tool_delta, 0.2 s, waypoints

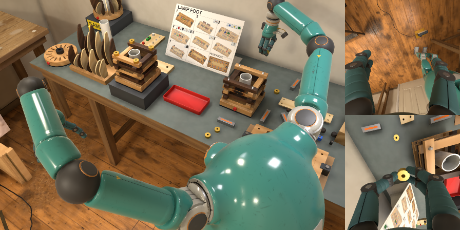R 403 880 1232, 0 100 0, -72 0 -69, 15, tips 0 -17 145, 12 15 146, -12 16 146. L -392 754 601, 0 100 1, 84 -1 54, 126, tips 0 75 145, 12 -74 147, -12 -74 147. Base. Camera 1112, -4 73 69, 100 5 0

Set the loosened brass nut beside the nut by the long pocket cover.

R544439508500501605486t500518492i500485495m500487495 L500501500501500500500 B500500500
